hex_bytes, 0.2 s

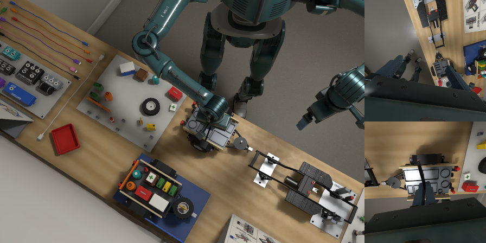R 102 1165 371, 0 100 1, -93 -1 36, 5. L 393 903 316, 0 100 -1, -89 0 -46, 110. Base. Camera 2172, 0 95 32, 100 0 0

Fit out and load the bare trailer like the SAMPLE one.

78157885781280096BFFF800800800800800800000800800800
